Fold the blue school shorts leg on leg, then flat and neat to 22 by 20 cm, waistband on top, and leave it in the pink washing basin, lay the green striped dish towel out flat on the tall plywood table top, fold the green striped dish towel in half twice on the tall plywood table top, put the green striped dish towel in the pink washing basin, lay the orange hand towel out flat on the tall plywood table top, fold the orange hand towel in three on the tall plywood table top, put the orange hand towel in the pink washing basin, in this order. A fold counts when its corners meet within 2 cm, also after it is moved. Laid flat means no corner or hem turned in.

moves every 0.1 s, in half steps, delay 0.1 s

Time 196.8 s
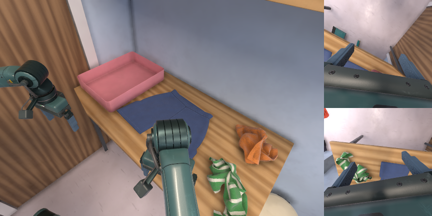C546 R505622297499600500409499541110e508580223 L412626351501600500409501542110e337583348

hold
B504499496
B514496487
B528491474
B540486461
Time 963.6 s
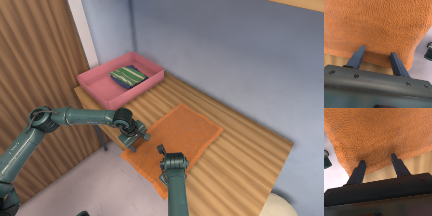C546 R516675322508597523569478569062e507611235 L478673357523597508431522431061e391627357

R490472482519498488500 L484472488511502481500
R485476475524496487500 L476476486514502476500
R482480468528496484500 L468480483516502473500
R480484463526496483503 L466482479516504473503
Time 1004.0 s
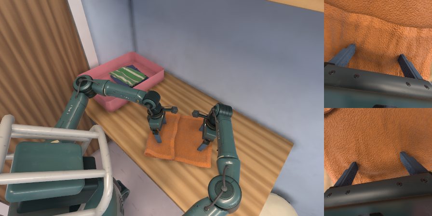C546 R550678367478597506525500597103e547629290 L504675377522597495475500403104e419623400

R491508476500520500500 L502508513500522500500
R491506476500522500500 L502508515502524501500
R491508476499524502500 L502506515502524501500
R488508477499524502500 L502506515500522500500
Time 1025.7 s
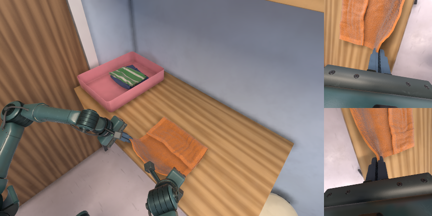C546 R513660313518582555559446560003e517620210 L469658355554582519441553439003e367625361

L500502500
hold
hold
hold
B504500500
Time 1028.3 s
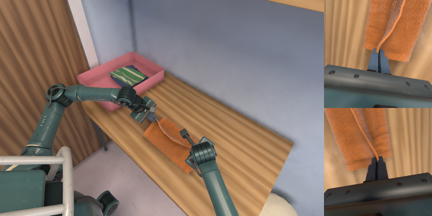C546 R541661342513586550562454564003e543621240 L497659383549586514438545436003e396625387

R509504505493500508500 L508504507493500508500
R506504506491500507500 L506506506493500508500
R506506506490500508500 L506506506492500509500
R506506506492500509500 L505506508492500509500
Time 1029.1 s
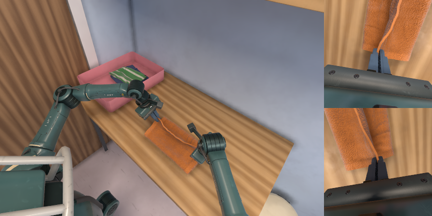C546 R544663344502592539567469568003e542622248 L499661386539592503434531432003e404626386

R507506504493500508500 L506506506492500509500
R506506506491500507500 L506506506492500509500
R506506506490500508500 L506506506493500508500
R506506506492500509500 L504506505491500507500
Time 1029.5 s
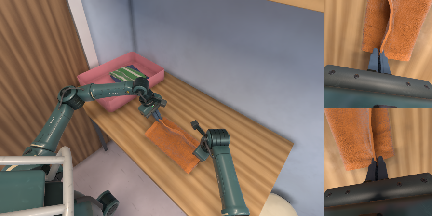C546 R545664345497594534568477570003e542623252 L500663387534594498432523430003e408626385

R506506506493500508500 L505506503491500507500
R504508505491500507500 L506506506493500508500
R504508505491500507500 L506508506493500508500
R504508505493500508500 L504508505493500508500
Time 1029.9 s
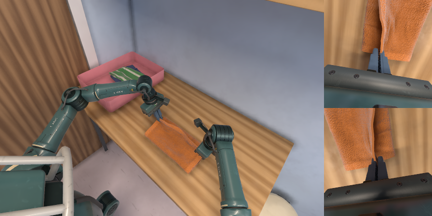C546 R546666346492596528569485571003e541624257 L502664388529595493431516429003e412627384

R506506506494500506500 L504508505493500508500
R504506505494500506500 L504506505493500508500
R504508505493500508500 L504508505493500508500
R504510505491500507500 L504508505494500506500
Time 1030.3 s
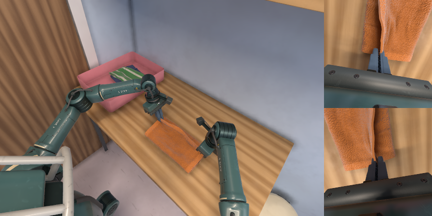C546 R547667347487596524570491571003e540625261 L503666389524596488430508429003e417628383

R505508503491500507500 L504508505494500506500
R504508505494500506500 L504508505493500508500
R504508505494500506500 L504508505493500508500
R504510505493500508500 L502510504491500507500
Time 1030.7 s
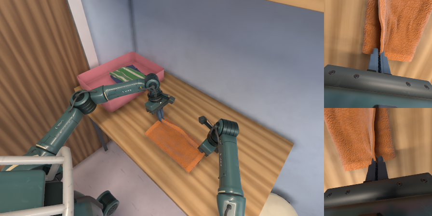C546 R548669348483597519570498572003e538626266 L504667390519597483430502429003e421629382

R502508504493500508500 L502510504492500505500
R502508504493500508500 L503510502494500506500
R505508503492500505500 L505508503493500508500
R505510503492500505500 L504508505493500508500
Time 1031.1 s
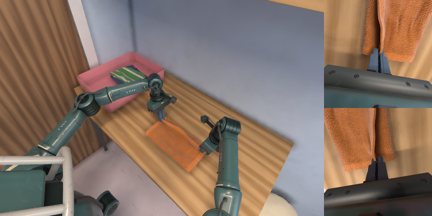C546 R549671349478596514570505572003e536628271 L504669391515596478430495429003e426631380

R504510505492500505500 L504510505494500506500
R502508504494500506500 L502508501494500506500
hold
L500502500
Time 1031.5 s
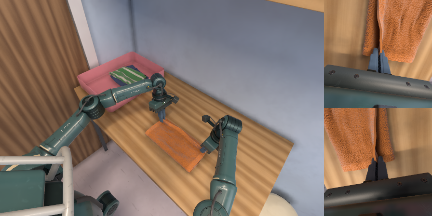C546 R549673350475596511569510571003e533630276 L505671391511596474430489429003e430632377

hold
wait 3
R498500499 L499498497
R498502496
hold
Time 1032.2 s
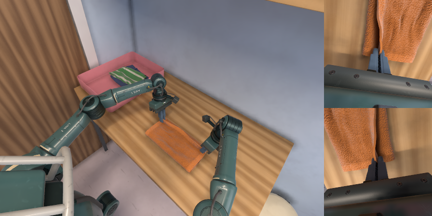C546 R549673350475596511569510571003e534630275 L505671391511596475430489429003e430632378

R500500500
hold
hold
R500500500500500500510 L500500500500500500510
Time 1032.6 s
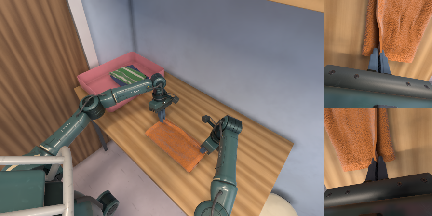C546 R549673349475596511569510571003e534630275 L505671391511596475430489429003e430632378

R500500500500502500507 L500500500500500500507
R502498501 L499500502501500498500
R501498503501500498504 L501500503503500499505
R502498504 L502500504503500499500
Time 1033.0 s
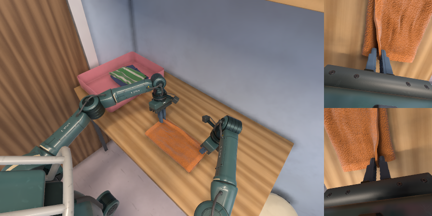C546 R549672350475596511570510571010e534630275 L505671392512596475430490429010e429632378

R504498505503500499509 L505500503501500498508
R506500506505500496500 L506500506505500496500
R507500509507500492504 L508500507507500492504
R511500509508500491500 L510498511508500491500
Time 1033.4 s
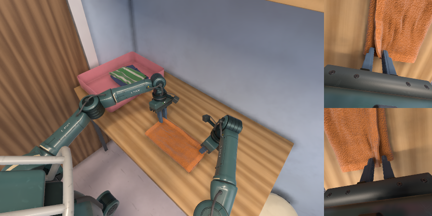C546 R550672351477596514570506571024e534629274 L506671392514596478430494429024e428631378

R513498513510500492503 L511500513510500492503
R512500514510500492500 L512500514510500492500
R512498514510500492504 L514500515510500492504
R516498516510500492500 L516498516511500490500
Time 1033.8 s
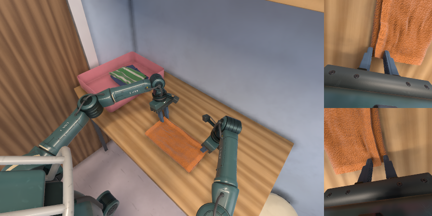C546 R552672353483597520570497571031e535629273 L508671395520597484430503429031e427631379

R518496517511500490504 L517496515511500490504
R516494516511500490500 L516494516509500489500
R513492513511500490504 L512492514509500489504
R508488507510500492500 L509488508510500492500
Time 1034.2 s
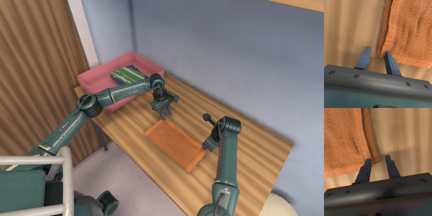C546 R556671357490596527570487571039e535629272 L511670399527596491431513429039e426631380

R502484504510500492505 L503484502510500492505
R500478500508500491500 L500478500508500491500
R498472499507500492505 L497472501507500492505
R498470496507500492500 L497468498507500492500
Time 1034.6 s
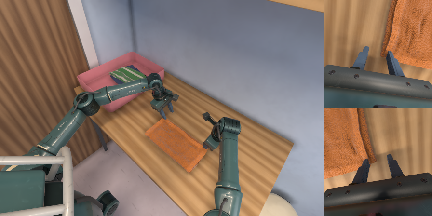C546 R556667357496594533568479570048e537626268 L512666399533594497432522430048e422629381

R496472495509500493504e504478477 L496470495507500492504
R492478493505500496500 L493478491505500496500e482482503
R488482488501500498503 L490484489
R484486481 L482486483
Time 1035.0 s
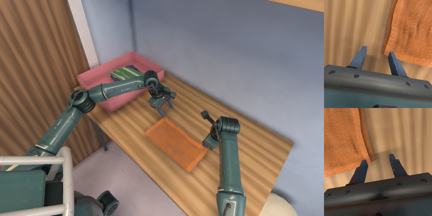C546 R555662356500593537567473569056e538622263 L511660398537593501433527431053e418625382

R476488474500500500500 L475488476500500500505
R468488467 L470488468
R466490463500500500504 L468490464
R470496468 L470496468
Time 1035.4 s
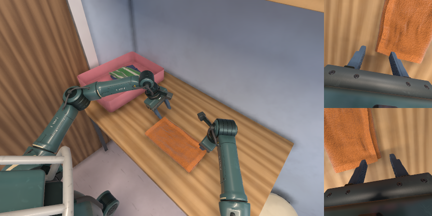C546 R550659351500593537567473569060e540620256 L506658392537593501433528431058e411624384

R477498477 L477498477
R488500488 L487500487
L496500495500502500503
hold
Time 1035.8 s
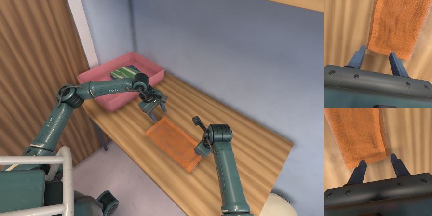C546 R546659346500593537567473569060e541619252 L501657388537593501433528431058e407623385

hold
L500500500
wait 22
R500500500499504502500
R501500498498506503500
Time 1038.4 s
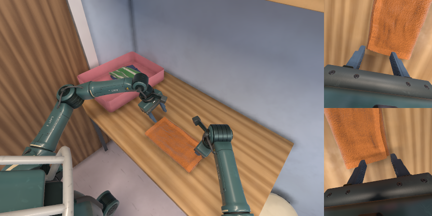C546 R546659346500593537568473569060e541619252 L501657388537593501432528432061e408623385

R501500498497510505500
R500498496499512506503
R500498496498514508500
R502500497497516510500
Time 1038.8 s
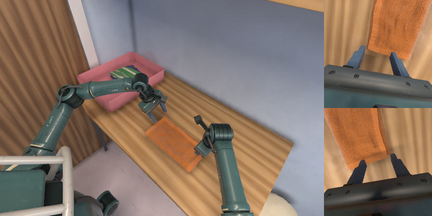C546 R546659346499594535574477564063e540619252 L501657388537593501432528432061e408623385

R502500497494518510500
R503500495494520510503
R501498494495524513500
R501500494493526515500
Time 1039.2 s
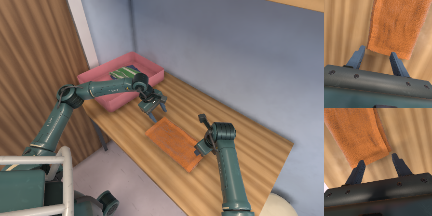C546 R547658345496595532583485553066e540619254 L501657388537593501432528432061e408623385

R504500493492528516500
R504500493492530516505
R502500492492532516500
R502500492491532518500
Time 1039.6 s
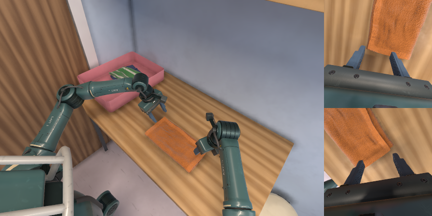C546 R547658343491595528594498535071e540619255 L501657388537593501432528432061e408623385

R504500493491532518500
R504500493491532518505
R502500492491534518500
R504500493491534518500
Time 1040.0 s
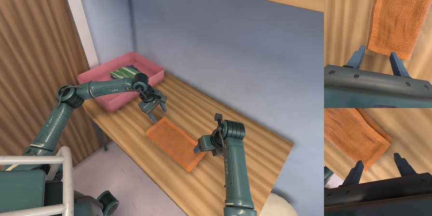C546 R548658342485595526599513511076e539619256 L501657388537593501432528432061e408623385

R503500495491532518500
R503500495491532518505
R501500494491534518500
R503500495492534516500e499496497
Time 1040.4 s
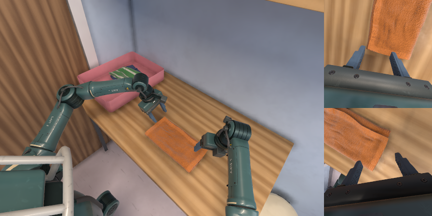C546 R548658341478594524595526486081e540620256 L501657388537593501432528432061e408623385

R503500495492534514500
R503500495492534514505
R503502495492536514500
R503502495492536514500
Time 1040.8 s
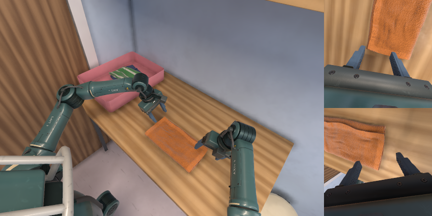C546 R549658339473593525585535460086e540619255 L501657388537593501432528432061e408623385

R503502495492534514500
R503502495492532514500
R502502497495522509500
R501500498498508503503
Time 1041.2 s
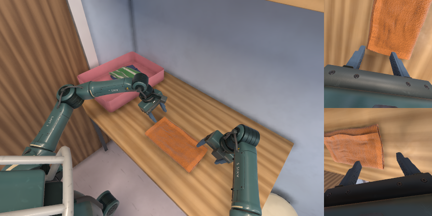C546 R550659338471592526569539439086e540620254 L501657388537593501432528432061e408623385

hold
hold
hold
hold
R501502498497514505500
